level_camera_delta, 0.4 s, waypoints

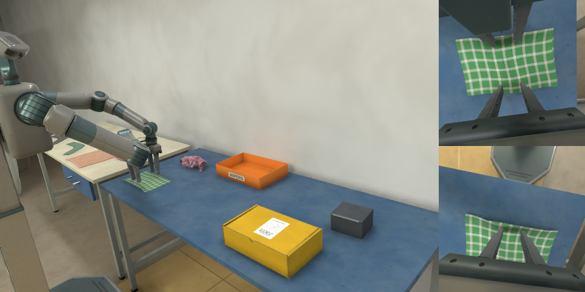R -553 713 1752, 4 100 4, -69 0 72, 48. L -462 713 1841, -5 100 -5, -70 0 72, 48. Base. Camera 751, -3 31 95, 99 11 0

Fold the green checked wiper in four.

R502522500499498501500 L501523501501499499500 B500500500
